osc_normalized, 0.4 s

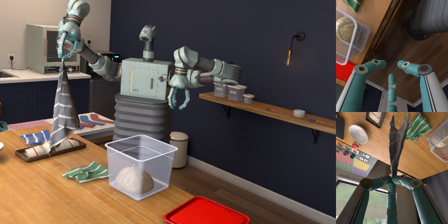R 620 -239 1403, 49 -8 -87, 45 88 17, 0, tips 0 -9 145, 7 5 144, -3 1 142. L 424 245 1199, 7 -5 -100, -88 -48 -4, 30, tips 0 23 146, 20 -12 147, -20 -11 147. Base. Camera 1991 460 1579, -96 -15 -25, -18 98 9

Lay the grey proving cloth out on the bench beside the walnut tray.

[0.093, 0.124, -0.001, -0.012, 0.000, 0.029, 1.00, 0.000, 0.000, 0.000, 0.000, 0.000, 0.000, 0.000, 0.000, 0.000, 0.000, 0.001, 0.000, 0.000, 0.000, 0.000, 0.57, 0.000, 0.000, 0.000, 0.000, 0.000, 0.000, 0.000, 0.000, 0.000, -0.076, -0.054, -0.028]
